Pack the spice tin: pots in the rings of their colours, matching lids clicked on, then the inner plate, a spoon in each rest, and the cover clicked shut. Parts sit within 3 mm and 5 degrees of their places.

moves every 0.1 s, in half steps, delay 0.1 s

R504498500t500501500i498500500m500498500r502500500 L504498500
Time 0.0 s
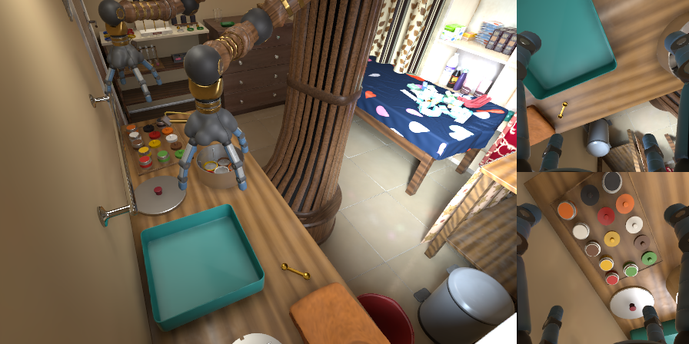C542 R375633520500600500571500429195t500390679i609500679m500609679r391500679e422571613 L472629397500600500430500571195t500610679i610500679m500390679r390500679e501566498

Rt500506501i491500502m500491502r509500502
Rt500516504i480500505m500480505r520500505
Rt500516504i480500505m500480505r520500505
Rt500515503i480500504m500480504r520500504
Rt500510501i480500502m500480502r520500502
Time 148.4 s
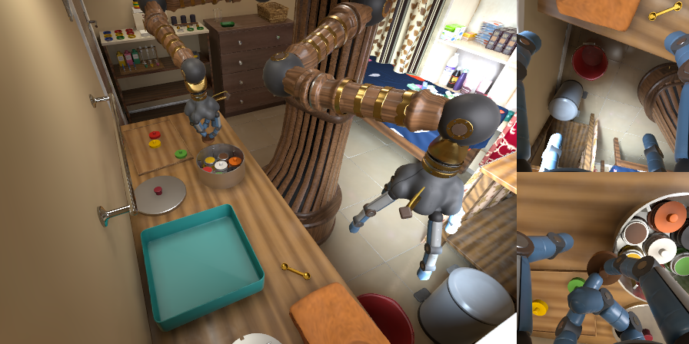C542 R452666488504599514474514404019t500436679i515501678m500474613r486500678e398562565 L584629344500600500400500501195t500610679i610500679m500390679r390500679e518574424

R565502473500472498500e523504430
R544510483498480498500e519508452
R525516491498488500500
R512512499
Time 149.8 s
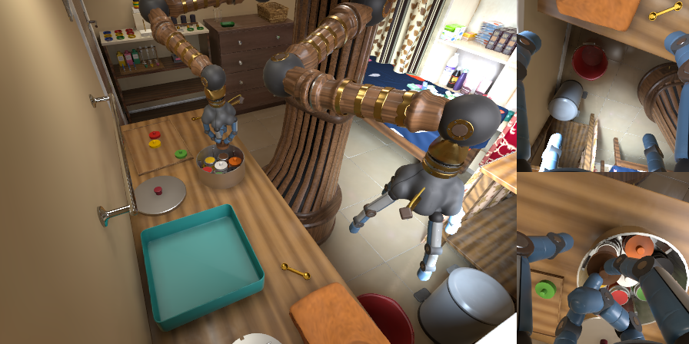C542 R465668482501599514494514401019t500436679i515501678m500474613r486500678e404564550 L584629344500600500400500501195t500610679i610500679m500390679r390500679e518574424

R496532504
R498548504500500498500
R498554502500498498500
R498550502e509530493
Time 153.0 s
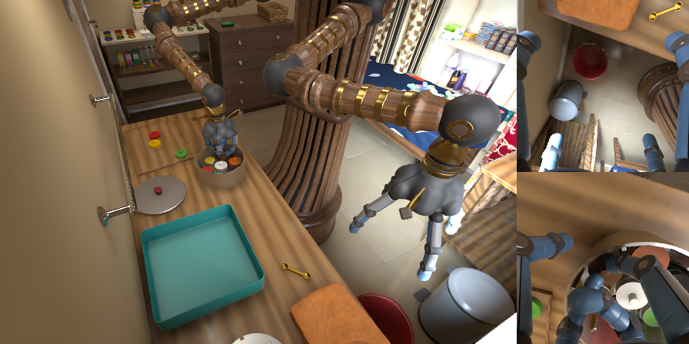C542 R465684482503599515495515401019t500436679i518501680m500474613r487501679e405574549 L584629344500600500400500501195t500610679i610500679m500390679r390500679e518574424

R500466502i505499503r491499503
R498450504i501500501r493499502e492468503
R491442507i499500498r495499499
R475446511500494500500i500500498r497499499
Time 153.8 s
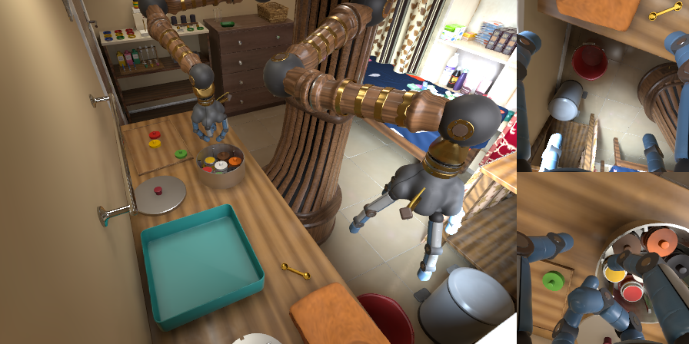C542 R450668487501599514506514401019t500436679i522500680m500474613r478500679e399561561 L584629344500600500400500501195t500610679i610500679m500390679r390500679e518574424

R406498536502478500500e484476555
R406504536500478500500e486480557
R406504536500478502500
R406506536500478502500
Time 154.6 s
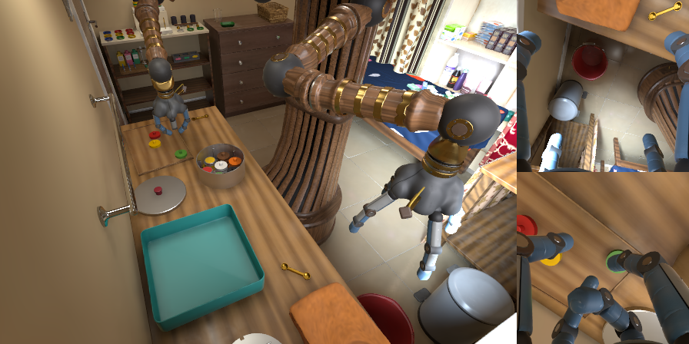C542 R407671503496599514539514409019t500436679i522500679m500474613r478500679e395554585 L584629344500600500400500501195t500610679i610500679m500390679r390500679e519573424

R408516536498480502500e499502532
R412522535500480502500e499506526
R418524530500482502500e500510516
R441538522500486502500
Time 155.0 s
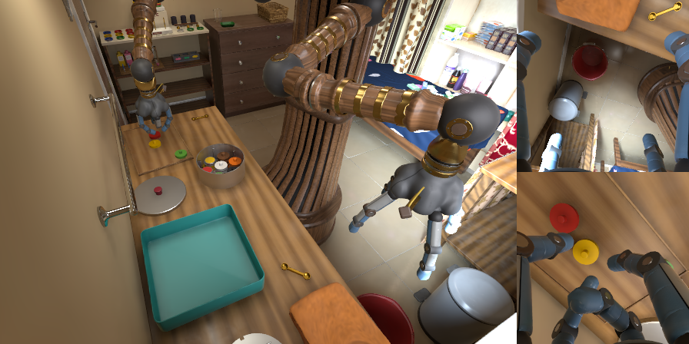C542 R388676510494599513553514416019t500436679i522500679m500474613r478500679e395555592 L583629344500600500400500501195t500610679i610500679m500390679r390500679e518574424

R462544516498490502500
R483542508
R496532502
R502518500500500502500
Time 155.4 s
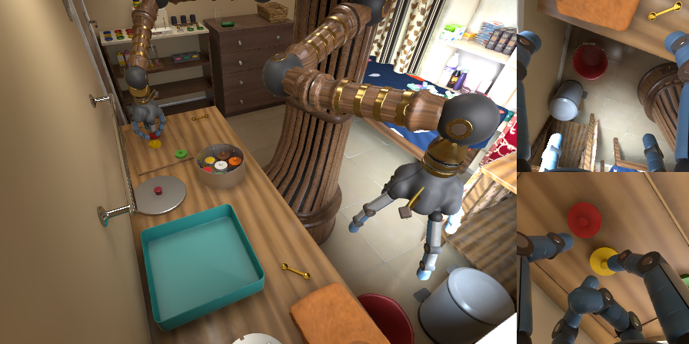C542 R382685512493599512556513418019t500436679i522500679m500474613r478500679e395561593 L583629344500600500400500501195t500610679i610500679m500390679r390500679e518574424

hold
hold
R504498500
R502502500
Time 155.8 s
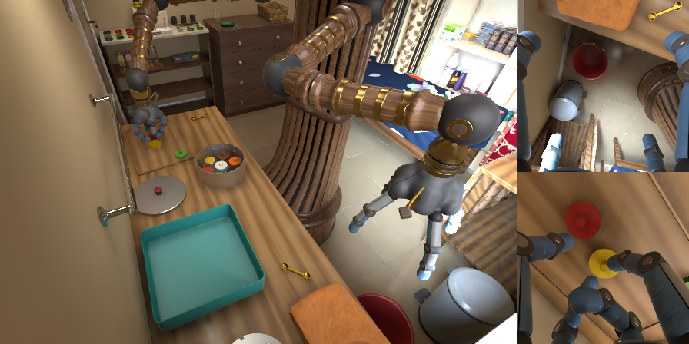C542 R382686512493599512556514418019t500436679i522500679m500474613r478500679e395561593 L584629344500600500400500501195t500610679i610500679m500390679r390500679e518574424

R502510500
R502518500
R502520500500498502500
R502516502e501510488
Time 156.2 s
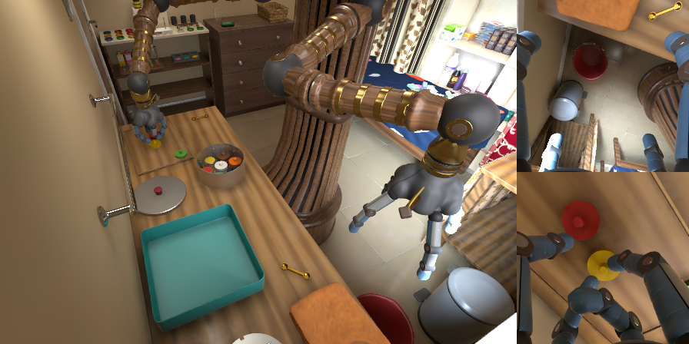C542 R382689512492599512557514419019t500436679i522500679m500474613r478500679e396564592 L583629344500600500400500501195t500610679i610500679m500390679r390500679e518574424

hold
R502500500
hold
hold
hold
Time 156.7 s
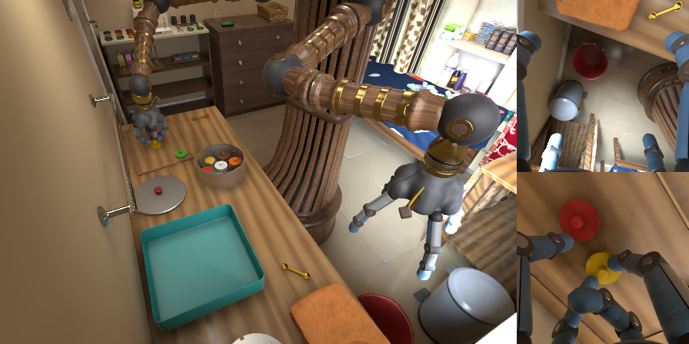C542 R382690512492599512557514419019t500436679i522500679m500474613r478500679e396564591 L583629344500600500400500501195t500610679i610500679m500390679r390500679e518574424

hold
hold
R504496500
hold
R502498500
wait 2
R500498502498502500500
R498498504
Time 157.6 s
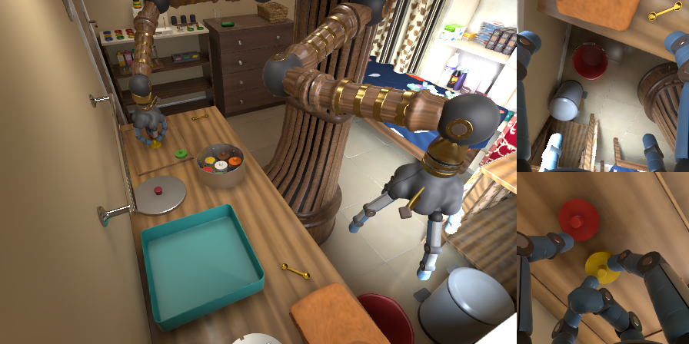C542 R383690511492599512557514419019t500436679i522500679m500474613r478500679e396564592 L583629344500600500400500501195t500610679i610500679m500390679r390500679e518574424

hold
hold
hold
Ri493500500r508500500
hold
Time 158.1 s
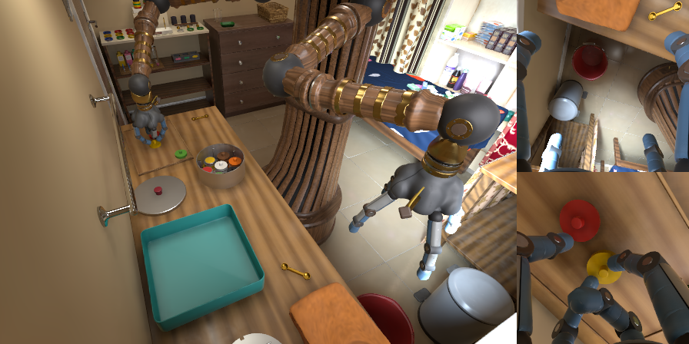C542 R382690512492599511556514418019t500436679i521500679m500474613r479500679e396564592 L583629344500600500400500501195t500610679i610500679m500390679r390500679e518574424

hold
Rr503500499
hold
Ri498500499
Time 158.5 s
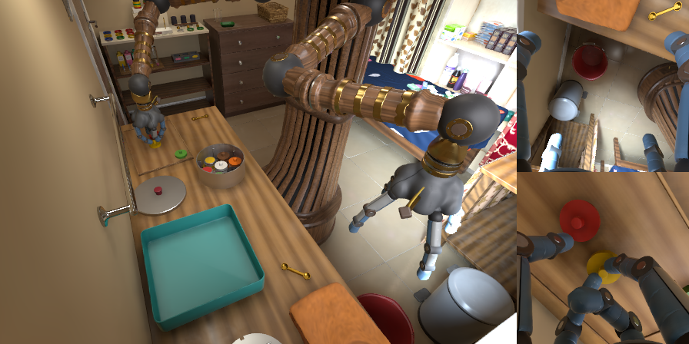C542 R382690512492599511556514418019t500436679i516500680m500474613r485500679e396564592 L583629344500600500400500501195t500610679i610500679m500390679r390500679e518574424

Ri497500498r502500499
Ri496499497r503500498
Ri495499497
Rr504501498
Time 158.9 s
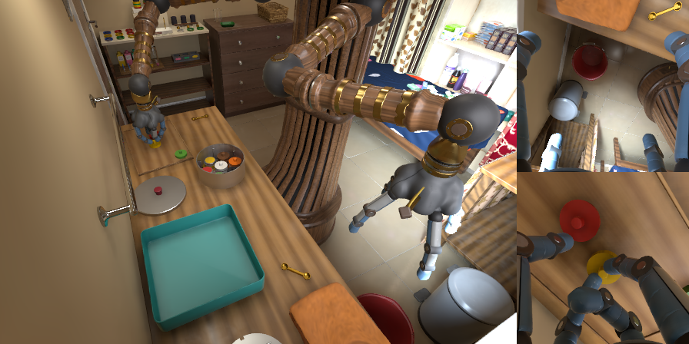C542 R382690512492599511556514418019t500436679i515500678m500474613r485500679e396564592 L583629344500600500400500501195t500610679i610500679m500390679r390500679e518574424

hold
hold
R502484500
R502468500
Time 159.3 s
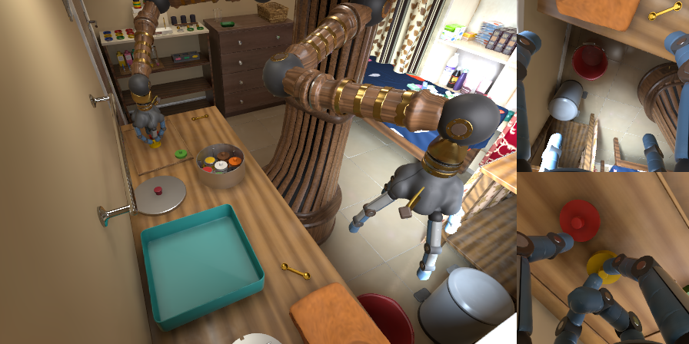C542 R382690512492599511556514418019t500436679i514499678m500474613r485501679e396564592 L583629344500600500400500501195t500610679i610500679m500390679r390500679e518574424

R502452502
R502444502e497464506
R502450502
R502464500
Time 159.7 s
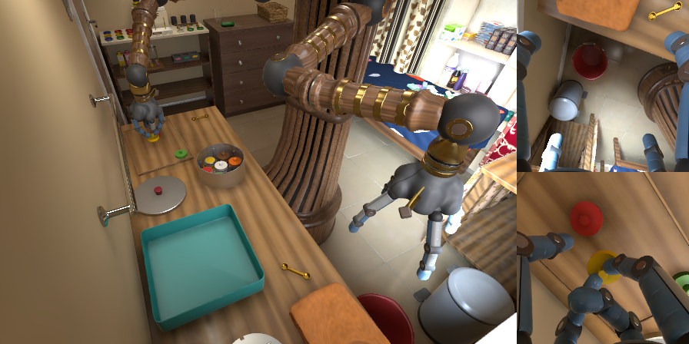C542 R382678512492599511556514418019t500436679i514499678m500474613r485501679e395556595 L584629344500600500400500501195t500610679i610500679m500390679r390500679e518574424

R502482500
hold
hold
hold
R513488495500498500500
